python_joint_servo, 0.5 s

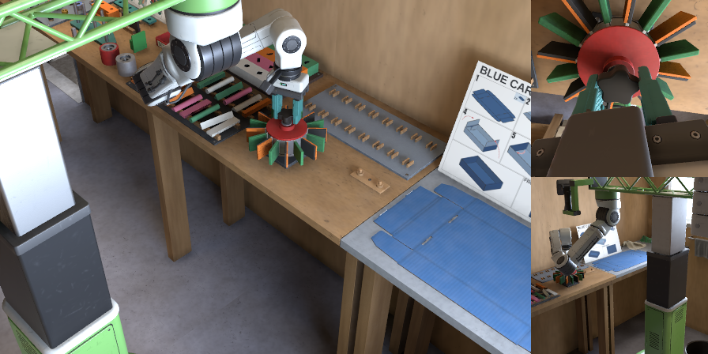R joints -84 49 90 123 -55 -111 -52, 644 78 116, 0 0 -100, 33 -94 0, 43. Torso joints 540. Base. Camera -415 -911 1161, 53 54 -65, 70 -71 -1
arm.servo_j([-1.465, 0.862, 1.567, 2.153, -0.953, -1.939, -0.906])
arm.gripper.move(0.043)
torso.move(0.540)
base.move(0.000, 0.000, 0.000)

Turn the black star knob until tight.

arm.servo_j([-1.415, 1.108, 1.714, 2.139, -1.107, -1.705, 0.120])
arm.gripper.move(0.033)
torso.move(0.541)
